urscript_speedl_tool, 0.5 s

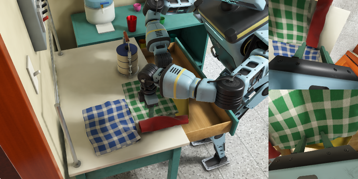R 113 994 1021, 0 100 0, -28 0 96, 50. L 38 900 806, 1 100 -2, 27 -2 -96, 50. Base. Camera 1145, -2 69 72, 100 3 0

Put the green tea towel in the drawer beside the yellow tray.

speedl(in_tool([0.000, 0.000, 0.009, 0.00, -0.02, 0.00]), a=5) # right
rq_move(140) # right
speedl(in_tool([0.000, 0.000, 0.000, 0.00, 0.00, 0.00]), a=5) # left
rq_move(140) # left
set_base([0.000, 0.000, 0.000])
